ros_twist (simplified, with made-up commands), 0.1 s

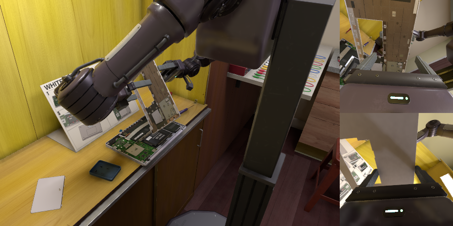R 368 -56 1075, 29 95 8, -65 13 75, 103. L 360 41 1051, -29 -95 -8, -65 13 75, 110. Base. Camera -160 725 1501, 42 -73 -54, -85 -52 5

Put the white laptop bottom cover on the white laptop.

right_twist: {linear: {x: -0.001, y: 0.001, z: 0.010}, angular: {x: 0.00, y: 0.00, z: 0.00}}
right_gripper: {position: 0.098}
left_twist: {linear: {x: -0.001, y: 0.007, z: -0.008}, angular: {x: 0.00, y: 0.00, z: 0.00}}
left_gripper: {position: 0.110}
cmd_vel: {linear: {x: 0.000, y: 0.000}, angular: {z: 0.00}}
